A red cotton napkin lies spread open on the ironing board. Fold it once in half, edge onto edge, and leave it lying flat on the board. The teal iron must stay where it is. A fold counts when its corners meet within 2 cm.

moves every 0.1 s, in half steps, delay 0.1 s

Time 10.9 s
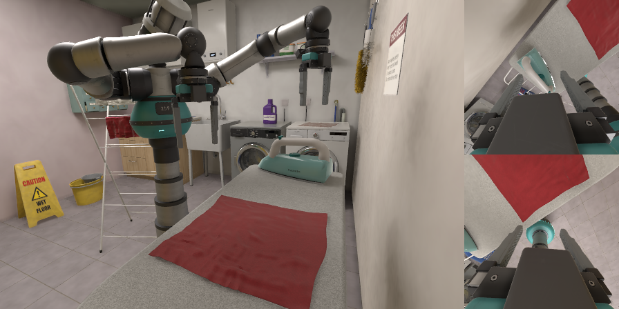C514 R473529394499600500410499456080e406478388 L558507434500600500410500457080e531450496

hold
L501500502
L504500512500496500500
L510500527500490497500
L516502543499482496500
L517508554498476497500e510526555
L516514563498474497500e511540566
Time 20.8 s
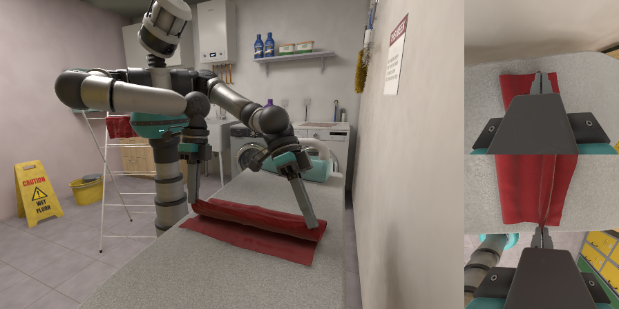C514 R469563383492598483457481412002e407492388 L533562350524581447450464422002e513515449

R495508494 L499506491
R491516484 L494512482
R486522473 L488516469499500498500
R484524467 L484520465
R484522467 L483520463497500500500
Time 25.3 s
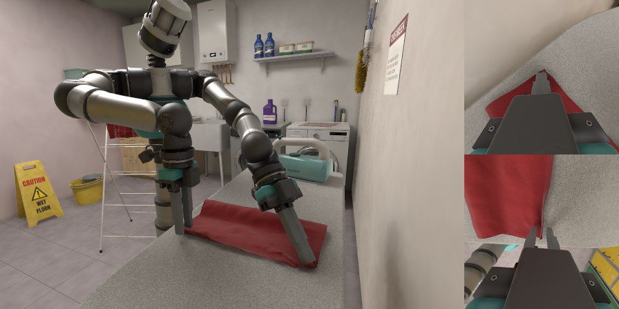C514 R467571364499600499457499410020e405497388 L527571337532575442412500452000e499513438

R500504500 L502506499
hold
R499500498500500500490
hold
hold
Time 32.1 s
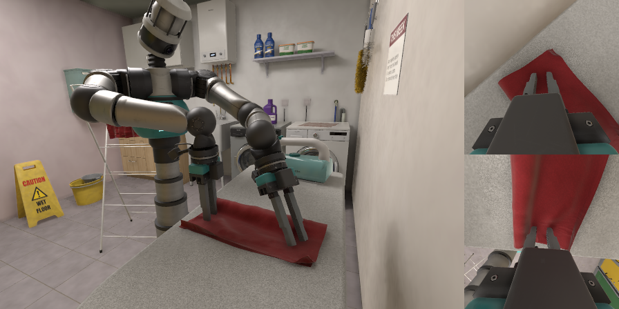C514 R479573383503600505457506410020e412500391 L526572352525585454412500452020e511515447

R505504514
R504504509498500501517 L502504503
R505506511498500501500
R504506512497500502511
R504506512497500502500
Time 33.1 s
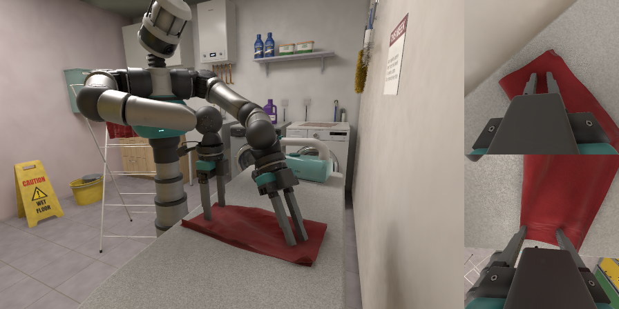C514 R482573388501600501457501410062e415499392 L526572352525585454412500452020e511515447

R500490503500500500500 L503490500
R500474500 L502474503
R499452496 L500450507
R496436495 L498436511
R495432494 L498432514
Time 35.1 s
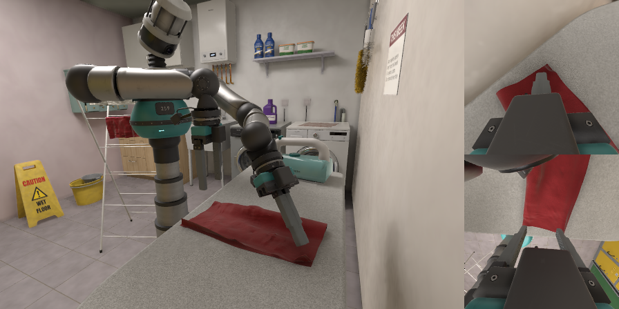C514 R480552386500600500457500410062e412488390 L527569344531577444412500452000e509515446

L504512468497500500500
L504510478
L502508489
hold
hold
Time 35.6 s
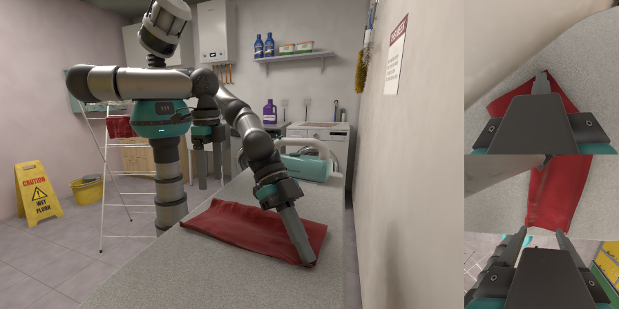C514 R480552386500600500457500410062e412488390 L527571338531576443412500452000e499512438

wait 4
L500506503
L499494506
L498476511503500500510
L498452521507500502500
L495438531511500505519
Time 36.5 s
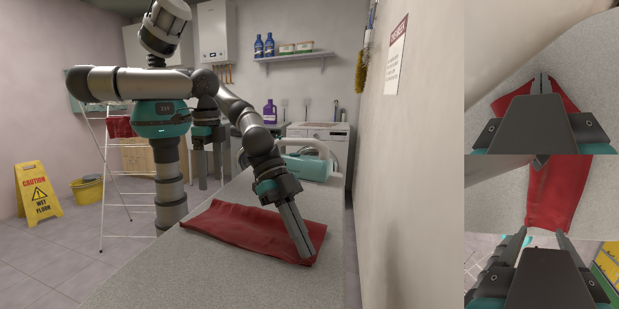C514 R480552386500600500457500410062e412489390 L527568340531577444412500452006e502513439

L493436535516500508500
L494440536518500511500
L494454529513500508500e522470504
L497470520507500502500
L498486511
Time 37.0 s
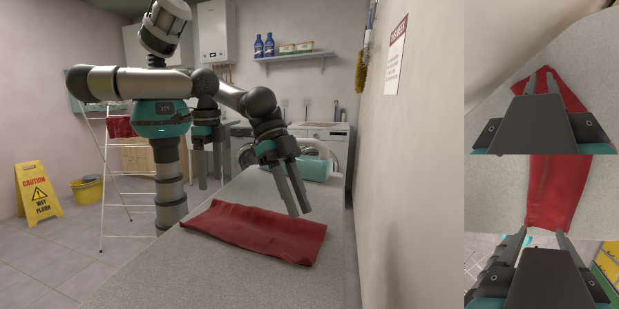C514 R480552386500600500457500410062e412488390 L526553348526585453412500452020e511507443

L500494503501500502500
hold
hold
R496494491 L497514500
R490488480 L496530498496496498500
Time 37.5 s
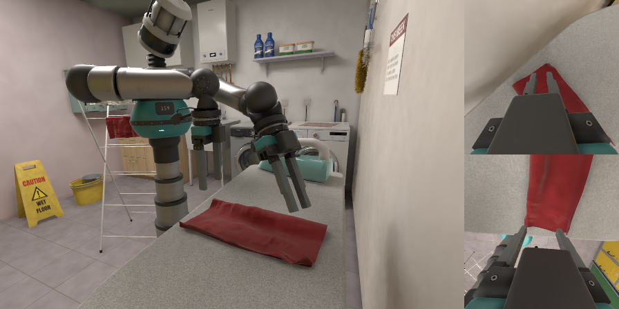C514 R480552386500600500457500410062e412488390 L526552349525585454412500452020e512505443

R482480461 L496544495492490493500
R474478444 L497548492487486489500
R467478430 L500546490485482489500
R462480424 L502540486482478489500
R464484427 L504530482483480490500
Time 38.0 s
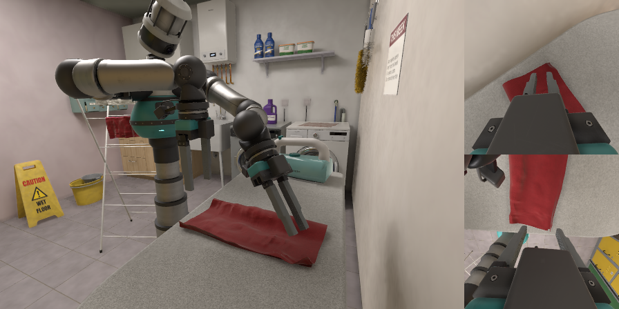C514 R474547372500600500457501410062e408486388 L525563347537578450419501442020e509512444

R470488438 L504524478486486491500
R483494463 L506522471492492493500
L507520465
R500500500 L505512466
L504510478
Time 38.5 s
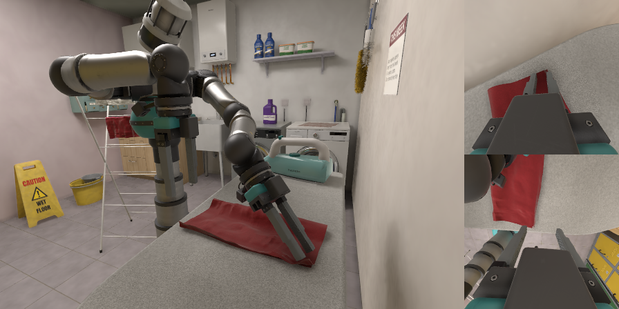C514 R469545361500600500457501410062e406485388 L527570340546572448425501434020e498514438

L502510489
L500514497
hold
hold
hold
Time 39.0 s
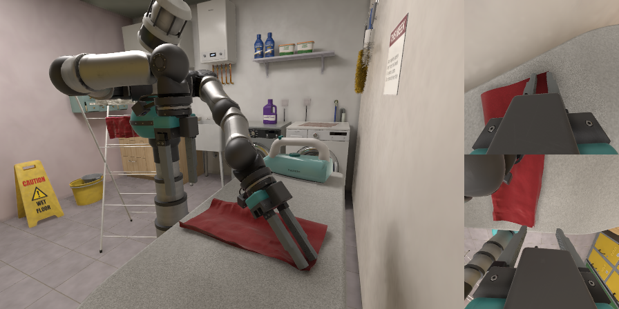C514 R468544361500600500457500410062e406484388 L527571337547571447425501434020e490511433

hold
L502512503501500502494
L504512505501500502490
L505512506
L506512508501500502496
L507514510
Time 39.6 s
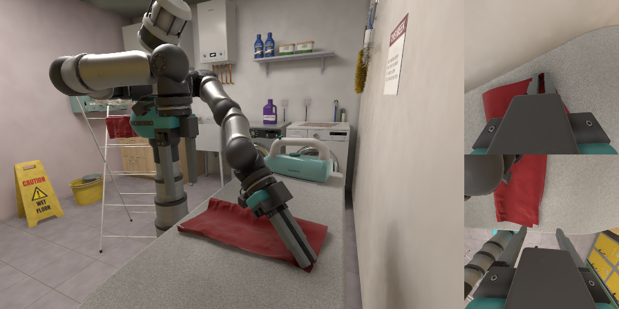C514 R468545361500600500457500410062e406485388 L527571337546571447424500435007e491511433

L507514510
L508514511
L511514512504498502495
hold
hold
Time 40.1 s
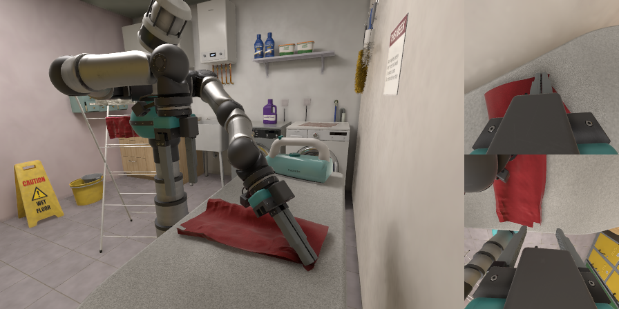C514 R468545361500600500457500410062e406485388 L528571338546571446424500435002e494513435

L503514508503498500500
L501514509
hold
hold
L499510506504498502510
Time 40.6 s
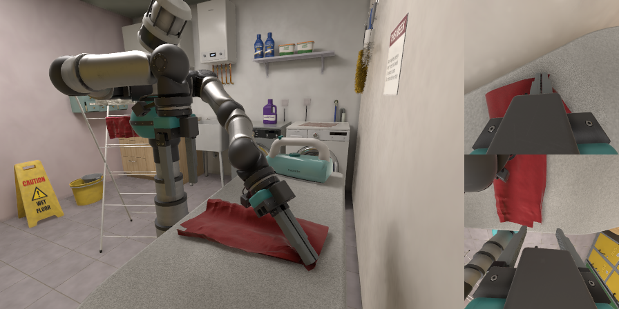C514 R469545361500600500457500410062e406485388 L529571338546570446424500434002e494513435

L495506504504498502518
L492498499
L489490495
L492480499
L496472505501502502500
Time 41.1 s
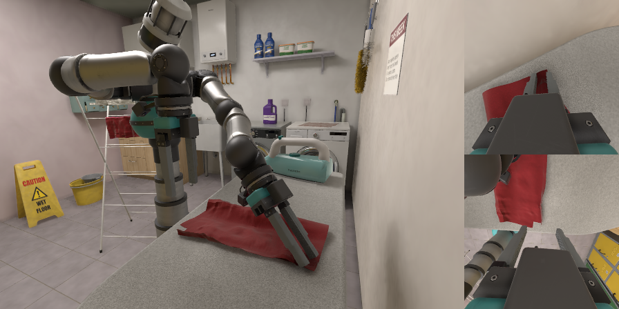C514 R469545361500600500457500410062e406485388 L527570337546572448425500434020e492512434

L499464513505506504500
L497458517510512507500
L493458518514518509500
L493462520518520511500
L491464521518520511500
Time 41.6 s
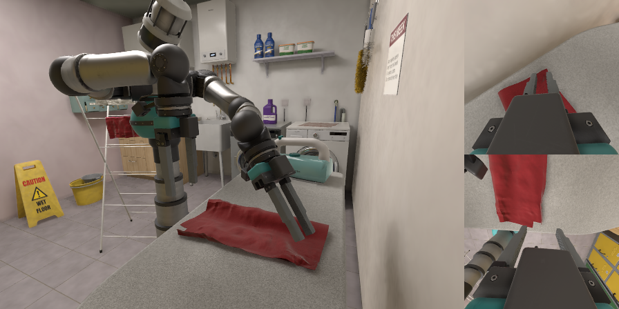C514 R469545361500600500457500410062e406485388 L526560341536578450418501442020e502510438

L492462523515518511500e530472510
L494468522510512507500
R500500500 L497478517505506504500
L497490510
hold
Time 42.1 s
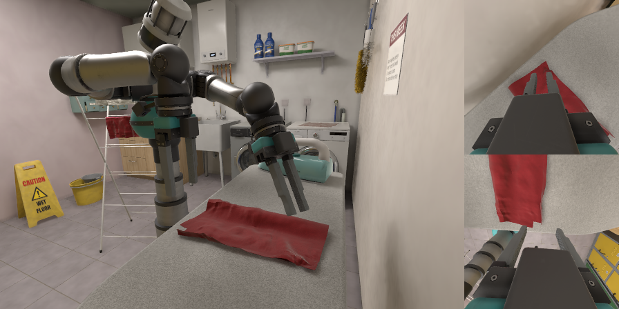C514 R469545361500600500457500410062e406485388 L524551346525585454412500452020e509505441

hold
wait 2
R505510506500500500496 L500506500
R512520516500500500487 L501512502
R518536529 L502522506
R523546535500500500473 L504530509
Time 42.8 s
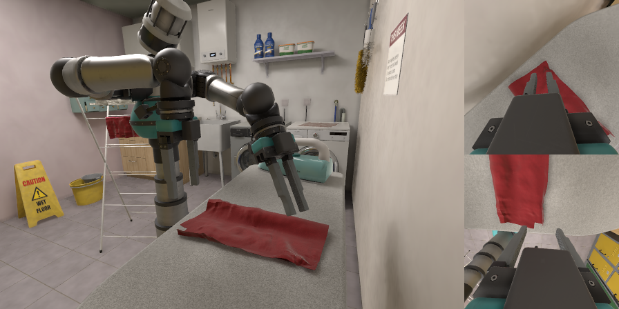C514 R470547363500600500457500410062e406486388 L524552347525585454412500452020e510506441

R527560540 L504538509
R529568543500500500460 L503546508
R525570538500500500465 L503550508
R522564531 L503550508
R514552519 L501542504
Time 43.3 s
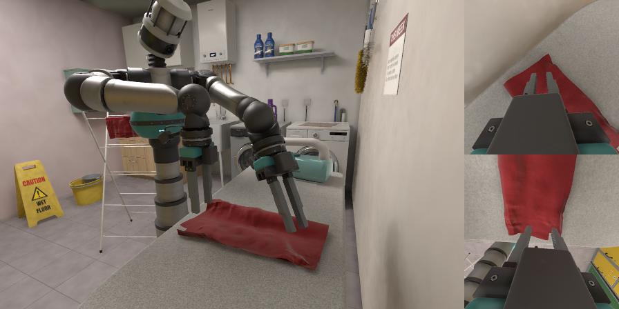C514 R477563374500600500457500410037e411494390 L525563349525585454412500452020e510511444

R508540511 L500534503
R502528503 L500524500
R501520502 L500518500
L500510500
hold
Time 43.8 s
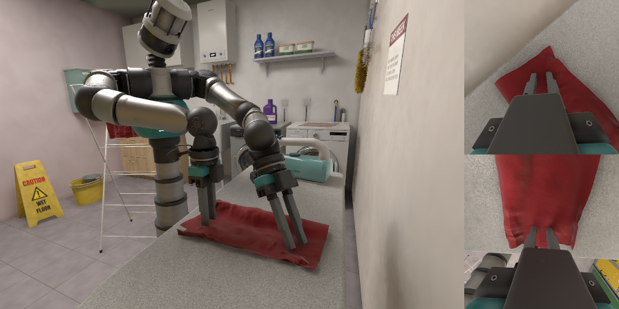C514 R479573376500600500457500410020e414499392 L525572350525585454412500452020e508514444

L500504500501500502500
hold
hold
R502506506 L500506503
R503506510 L501506504
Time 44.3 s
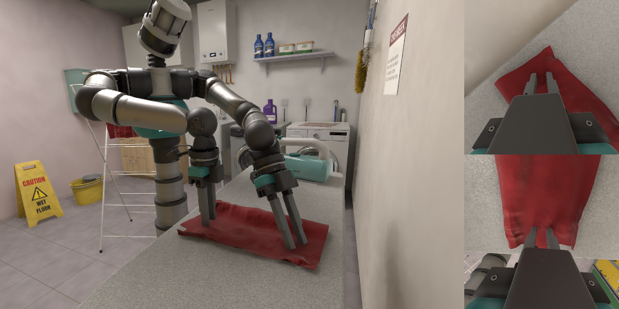C514 R479573376500600500457500410020e414499392 L525572350525585454412500452020e508514444

R505506521 L501506512
R507506530 L502506516
R509506533 L502506516
R507506530 L503506515
R504506522 L501506512
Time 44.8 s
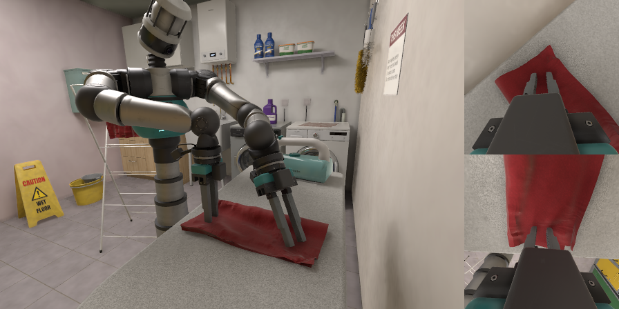C514 R480573381501600499457500410020e414499392 L525572352525585453412500452020e510516447

R502506513 L501506509
R500506507
hold
hold
R500506503501504502500 L501506504501502502500
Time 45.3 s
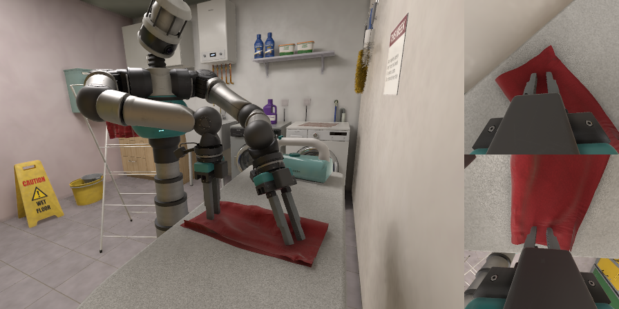C514 R481573384500600500457500410020e415499392 L525572353525585453412500452020e511516448

R500506503501508502500 L501506504501506502500
R498506504502510499500 L501506504503510500500
R498506504502508499500 L501506504502510499500
R498506504501506502500
R498506504501504502500 L502506503503504500500
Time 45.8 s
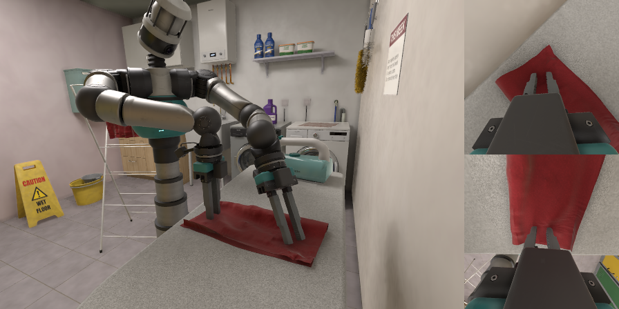C514 R481573384501600500451500413020e414499392 L525572353522585452409500458019e512516449

hold
R498506501
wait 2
R502504506508502497511
R504502512512502493523
R504502512509500496500
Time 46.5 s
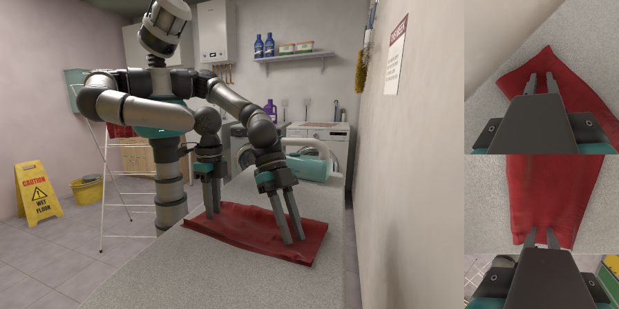C514 R481573385501600501450502413025e414500392 L525572353521585452409500460019e512516449

R503504510503500500521
R504506509
R504506509497500502511
R504508509497500502500
R502508506497500502500
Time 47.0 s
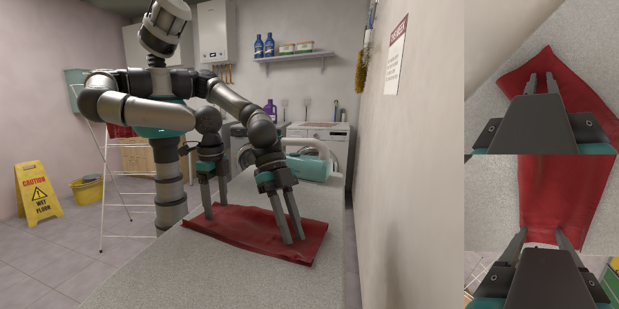C514 R483572388503600504450505414061e415500393 L525572353521585452409500460019e512516449

R502508506497500502500
R502508506497500502497
R501506504498500501509
R500504503 L501504502
R500490500 L501494502
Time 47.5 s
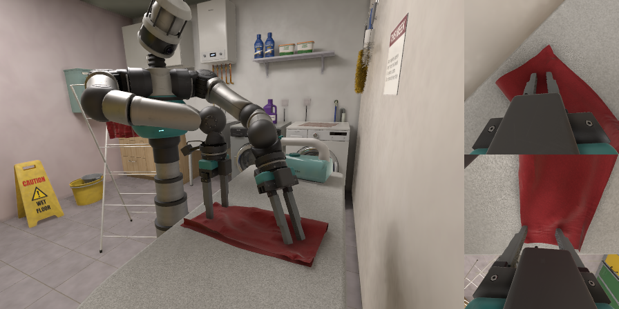C514 R483573389501600499450500414061e416500393 L525572353521585452409500460019e512516449

R499474498 L502482503500500500503
R495448489 L503460500
R487432482 L502444499500500500511
R479426468 L499436496
R475428459 L500438497501500502508e512466493
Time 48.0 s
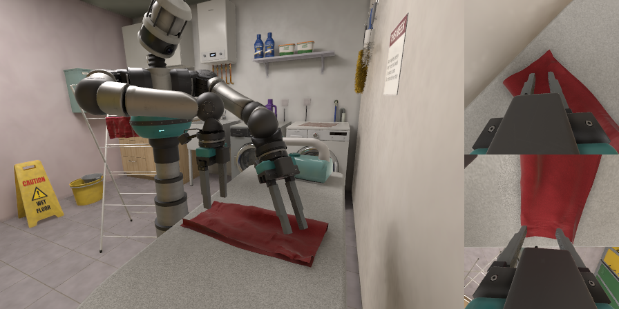C514 R482563387501600500450500414061e414494391 L525564353521585452409500460031e514514450

R473436453 L500442497
R474446454 L500450497
R478464464 L499464496
R484478475 L499478496
R492490486 L500490500
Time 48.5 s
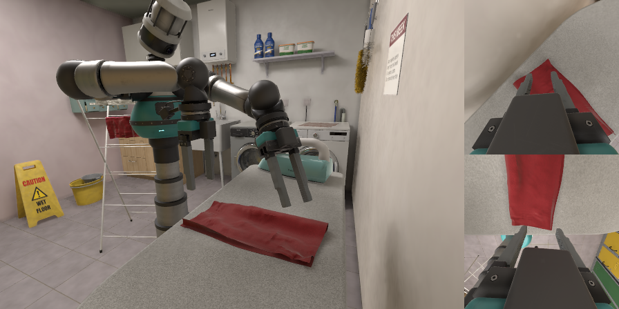C514 R475547376501600500450500414061e408486388 L525550352521585452408499460039e516507448

hold
hold
hold
hold
hold
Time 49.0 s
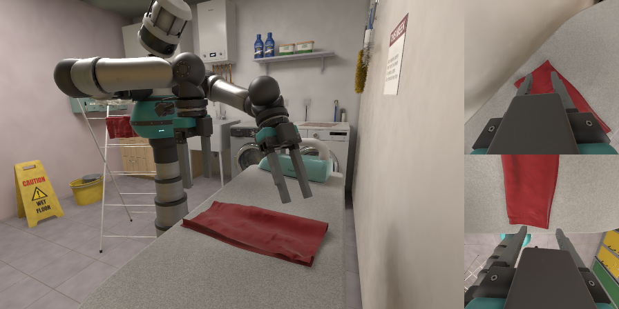C514 R474546374501600500450500414061e408486388 L525548352520585452408499460039e516506448

hold
hold
hold
hold
hold
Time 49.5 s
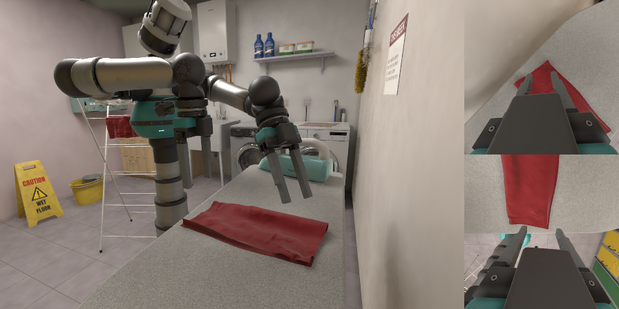C514 R474546374501600500450500414061e408486388 L525548352521585452408499460039e516506448

done
